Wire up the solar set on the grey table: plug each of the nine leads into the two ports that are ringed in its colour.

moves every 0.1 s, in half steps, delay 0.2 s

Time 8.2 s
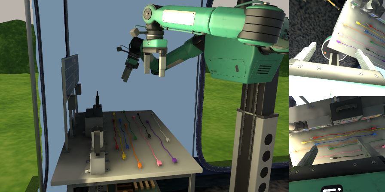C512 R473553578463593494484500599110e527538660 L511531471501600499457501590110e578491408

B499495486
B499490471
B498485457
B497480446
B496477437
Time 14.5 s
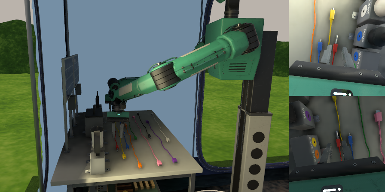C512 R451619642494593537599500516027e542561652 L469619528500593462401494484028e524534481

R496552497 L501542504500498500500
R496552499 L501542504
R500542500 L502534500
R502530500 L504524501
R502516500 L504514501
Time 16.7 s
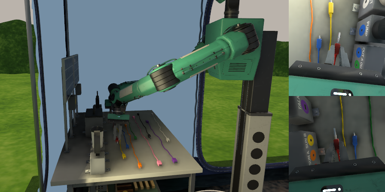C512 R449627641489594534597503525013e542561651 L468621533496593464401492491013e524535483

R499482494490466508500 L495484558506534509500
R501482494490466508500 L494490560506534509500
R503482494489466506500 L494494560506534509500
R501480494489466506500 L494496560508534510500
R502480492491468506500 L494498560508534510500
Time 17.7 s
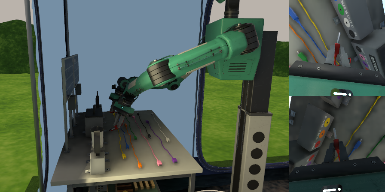C512 R449618638464593499561524576013e555566671 L464615565463592490418473551013e520531489

R513486486491466506500 L498498561508534512500
R517492485490466508500 L498498561506534511500
R517498487490466508500 L497498558506534509500
R515504485491466506500 L496498560508534510500
R511506484491468506500 L497500558508534510500
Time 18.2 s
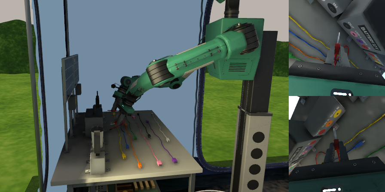C512 R452615635462590478532536588013e560565679 L462615582454588510442462572013e520532495

R510508482489468506500 L497500558506534509500
R506508481489466506500 L495504558506534509500
R503510482490466508500 L491508557508532510500
R500512480490468508500 L485518556506528509500
R498518479493472507500 L480528553505520507500
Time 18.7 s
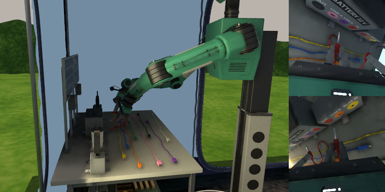C512 R454617631467584457501546589013e562565681 L461616599453583531472453584013e519533502

R492522478495484503500 L479530537504510503500
R490522480 L484524517
R494514487 L491510504500500502500
R501502494502500500500
L503498496500500500500
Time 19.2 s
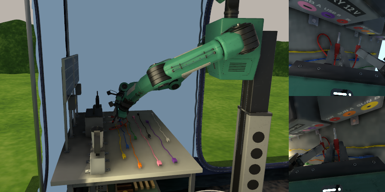C512 R452624626472580447485551585013e558566675 L455624610455580539484450585013e521537514

hold
hold
hold
hold
R503496496 L505496497
L505496495
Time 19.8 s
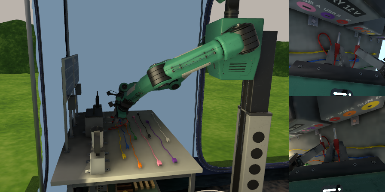C512 R452624626472580448485550585013e558566675 L455624609455580539484450585013e521537515

R503498496
hold
hold
L502498498
R498500498 L498498498
R492506498 L492496498
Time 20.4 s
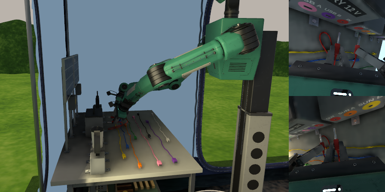C512 R452624626472580448485550585013e558566675 L455624609455580539484450585013e521537515

R488510498 L486494499
R486508497 L486494499
R489504496 L486496497
R489500496 L487496495
R488498498 L489496494
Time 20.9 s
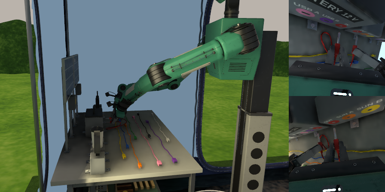C512 R449626625472580448485550585013e555565672 L452623609455580539484450585013e521536517

R488496498 L489496496
R487496495 L487496495
R485498493 L487496495
R483496495 L485498493
R482496497 L479496492
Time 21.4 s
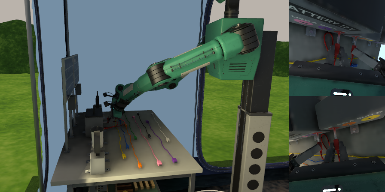C512 R446626625472580448484550585013e551564669 L448623609455580539484450585013e521536519

R480494496 L481496492499498504500
R479494494501502504500 L480496490
R479492494 L478496488499498504500
R473492493499502506500 L476496487
R469490494 L470496486
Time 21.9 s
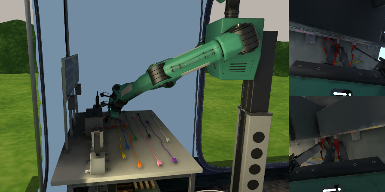C512 R441627624472581448484550585013e547561665 L444623608455580539484450585013e522537522

R471490494498504508500 L469498484499496506500
R477490493 L472498484
hold
R488490498499502504500 L490496490
R500494502502502502500 L503496494500500502500
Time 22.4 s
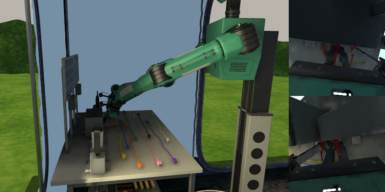C512 R439627623472580447484550585013e543559661 L441623608455580539484450585013e522537525

R506496503502500500500 L509496498500500500500
R506496501 L509496498
hold
hold
R504496499500500500510 L507496495500500500510
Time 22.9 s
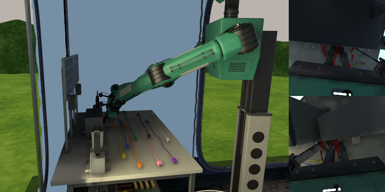C512 R439627623472581448484550585013e544560663 L441623607455580539484450585013e522537523

hold
hold
hold
R511484508 L514484490
R522462523 L531460475
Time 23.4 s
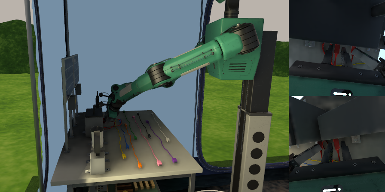C512 R439626623472581448484550585023e545560663 L441623607455580539484450585023e522537523

R527454530502508498500 L543446459498492498500
R524466523507520497500e525502541 L547452446497480493500
R517482516509530496505 L542468441494472491505
R512492512509534494500 L534480441492466488500
R510494512510534492500 L529490445492464486500
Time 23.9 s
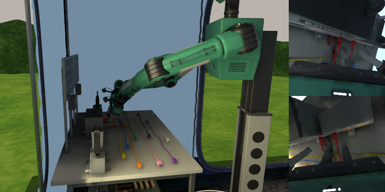C512 R444619629469582452491548587023e551561673 L449614600453581534477451584023e518529507

R510494512510534492500 L527494444492464488500
R512494511509534494500 L526496442492466488500
R514496511511534494500 L526498442492466488500
R514496513511532494500 L527500442492464488500
R514496511510532492500 L527502444492464488500
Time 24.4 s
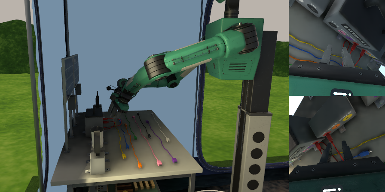C512 R446618634462589474527538589028e556563677 L457611582455589511443463573028e517526497

R514496511510534492500 L526502442492464488500
R514498511509534494500 L527502442492466488500
R516498511511534494500 L527502442492466488500
R517498509511534494500 L527502442492464488500
R517498509509534494500e487500483 L527500444492464490500
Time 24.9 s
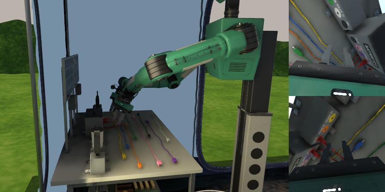C512 R450617637464593495556526578028e556565675 L464612567465593490418475552028e518526491

R518500512510534492500e485498483 L527500444492464490500
R518500512512534492500 L527502444492466488500
R517500507511534494500 L529504446492466488500
R517500507511534494500 L529506445492464488500
R518500510510534492500 L529506445492464488500
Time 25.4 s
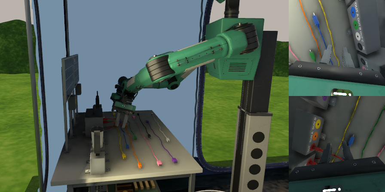C512 R454618640471595513578515560028e555565671 L471613553479595476404486526028e519527487

R518500510510532492500 L531508447492464488500
R518500510511532494500 L531510447492464488500
R521502508511532494500 L528512448494470491500
R523502508509530494500 L525514454495482495500
R521502506507522495500 L519512465496490497500
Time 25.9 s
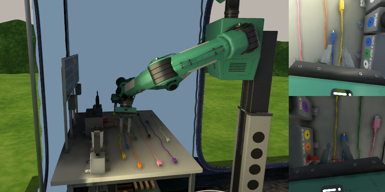C512 R458618643485594530594505534028e552566665 L478615538501594465400498492028e522529482

R512500502502510498500
L502500498500500500500
R502498502500500500500
L502498500
hold
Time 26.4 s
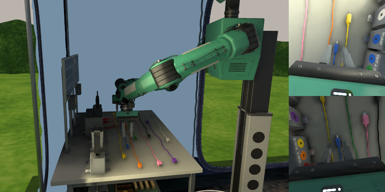C512 R462619644493593537598500518028e551566662 L482618531507593463401500483028e524531478

hold
R502500500
hold
hold
hold
hold
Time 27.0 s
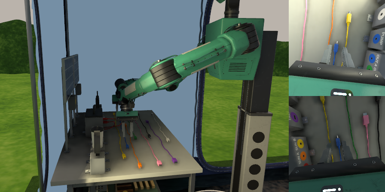C512 R462619644493593537598500518028e551566662 L482618531506593463401500483028e524531478

Le512528500
Le523548496
Le524552501
Le524548503
Le521542506
hold
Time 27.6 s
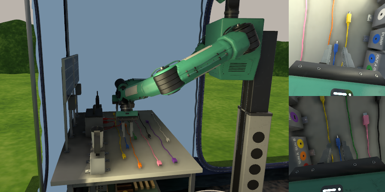C512 R462619644493593537598500518028e551566662 L482618531507593463401500483028e527538477

hold
hold
R502500500 L502502500
R504516499500502500500 L502516502
R504536499e496500489 L501534504
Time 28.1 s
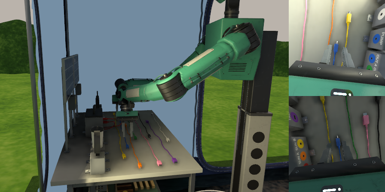C512 R462620644493593537598500518028e551566662 L482618531506593463401500483028e530544477

R502546498500502500500e495500485 L499544504500498500500
R500546498e496502481 L499542504
R502540498e497504483 L502534502
R504528501 L502526498
R502514498 L502516498
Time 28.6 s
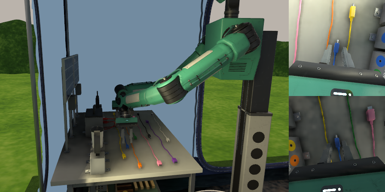C512 R462630644494593537599499516028e551567659 L481628532507593463402500482028e531547481

R502506498 L502506500
hold
L502500500
R500498500500502500472 L502498500500500502472
L502498500
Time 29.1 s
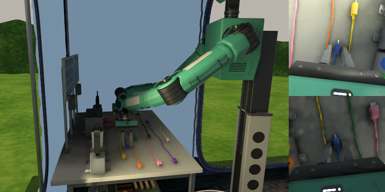C512 R462634644494593537599500516028e551568658 L481632532507593463402500482028e532549482

L502498500500500500500
hold
R504492501 L502494500
R504466499500498502500 L500472498500502500500
R505438495500496502500 L501450496502508502500
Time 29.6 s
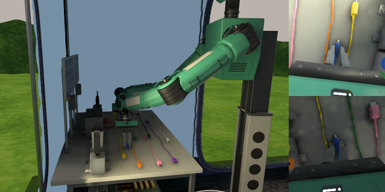C512 R462634644495593537599500516013e551568657 L481631532507593463402500482013e532549482

R514420482495486503500 L501452496505518507500
R525418466493474505500 L499468496506528509500
R537440448491468504500e523506531 L497476493506532509500
R544468433491466506500e526510521 L495478493506532509500
R539486424491464506500 L496480491506532509500e513490462
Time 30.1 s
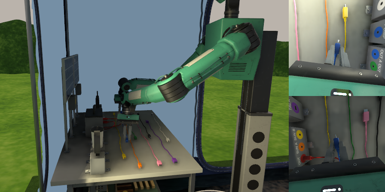C512 R465616639486594532596504529013e555569664 L481622531496594466400495498013e531544475

R532496417489464506500 L496482489508532510500
R525498415489464506500 L497484485508534510500
R515500411488464508500 L497486485506534511500
R508502408488464508500 L497488485506532511500
R503502409488464508500e492504478 L495488483508532510500
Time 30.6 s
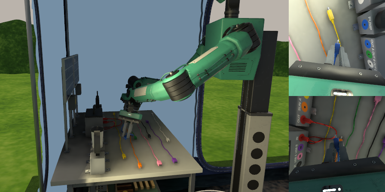C512 R474613614470595513578516561013e562573666 L479617528476594478407483532013e536539461

R501502411488464508500e488500479 L498492481508532510500
R497502410488464508500e487500475 L497494483508532510500
R497502410488464508500 L499494484506534511500
R497500410488464508500 L499496484506534511500
R499500410488464508500 L499498484508532510500
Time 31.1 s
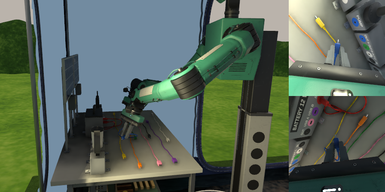C512 R473614591463593493554527580013e560574661 L478615523463593493421473555013e541536451

R499502412490464508500 L499498484508532510500
R499502412488464508500e480492466 L497498483506532511500
R499500410489466506500e478490465 L497500483506532511500
R499502412488466508500e477492461 L497502485508532510500
R499502410488464508500 L496502487508532510500
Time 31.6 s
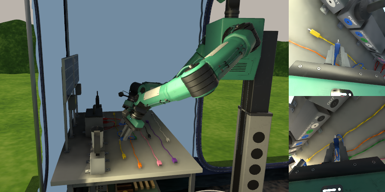C512 R473615566463588471522539589013e556574652 L477615519455588512445462574013e549532441

R499506412488464508500 L494504489506534509500
R496512416490466508500 L493508493506534509500
R489524420491474506500 L489516496506530509500
R483532430493484503500 L484522501506526509500
R483532450498492502500 L480526506505516507500
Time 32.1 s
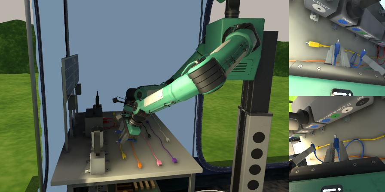C512 R471618541470582451489548587013e551571639 L475618515454583533475453584013e553527435

R487526473 L484524509
R495512493 L492512511
R502500502 L501502506
hold
hold
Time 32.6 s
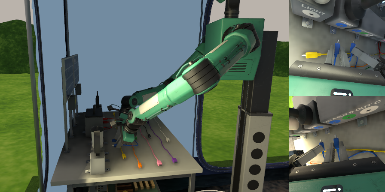C512 R468625531472581448484550585013e548568626 L470624516455580539485449585013e549528438

hold
hold
L501498504
R501498504 L501498506
hold
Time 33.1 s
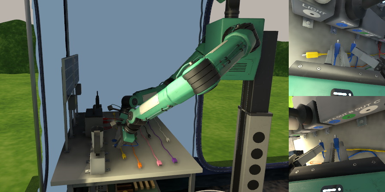C512 R468625531472581448484550585013e548569627 L470624516455580539485449585013e549528438

hold
hold
R491498502499502504500 L492498500
R482500501499502506500 L480498500
R478500500499502506500 L476496499
R478500500499504504500 L474496497498500500500
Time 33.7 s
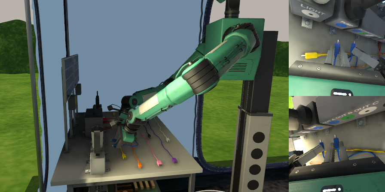C512 R467625531470580448484550585013e548568626 L469624516454580539484450585013e548528439

R478498500 L476496497
R480496498 L478494498
R484496499500500502500 L484498499
R486496499 L486496499
R485498501500500502500 L486496497500498502500e485494513
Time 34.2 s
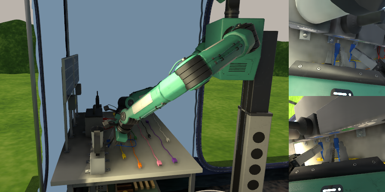C512 R460626530468579448485550586013e545565622 L462624516455580539484450585013e543525443

R482496501499502504500 L484498497499498504500
R478496500 L480498496
R472496499499504506500 L477496493
R476496499 L475496493499498504500
R472496499497502507500 L473498493
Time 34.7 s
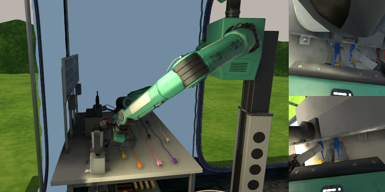C512 R458626530467579448484550585013e544563619 L459624515455580539485450585013e541524445

hold
R474496499
R485498501501504506500 L492498498500498502500
R497500504501502504500 L504498503
R499500504500502502500 L506498503500500500500
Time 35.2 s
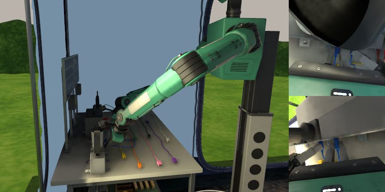C512 R457625530468579448484550585013e543562618 L458624515455580539485450585013e539523446

L506498503500500500500
L504498503
R497500504
R502498502500500500500 B500500500
hold
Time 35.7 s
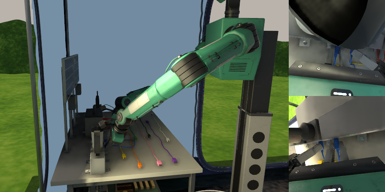C512 R457625530468579448484550585013e543563619 L458624515455580539484450585013e540524445

hold
hold
R504496503
hold
hold
hold
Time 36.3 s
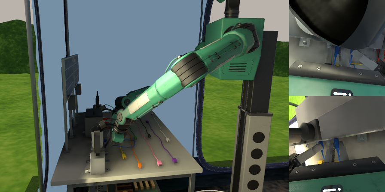C512 R457625530468579448484550585013e543563619 L458624515455580539484450585013e540524445

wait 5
R504496503500500500510 L504498503500500500510
hold
hold
hold
R506488511500500502500 L511486496
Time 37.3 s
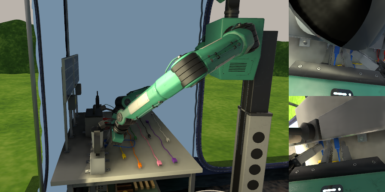C512 R457625530468579448485550585023e544563619 L458624515455580539484450585023e540524445

R519466530 L527462485
R527452548502508500500 L537450475498494498500
R530456555505522497500 L539456467495484493500
R525468550505530493505 L532468463494474491505
R518482544508534491500 L523478464492468490500
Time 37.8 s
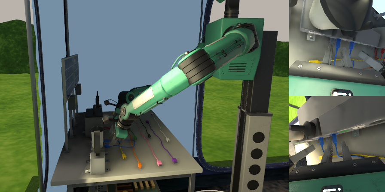C512 R462617539464580452491548587023e547568631 L464615509454582535478452585023e547520436

R514488541508536491500 L519486465490468490500
R516490544508538489500 L517488465490468490500
R516490544508536491500 L517490465490468490500
R518492544508536491500 L517490463492466490500e500494498
R518494544510536492500 L520494461492466490500e498494500
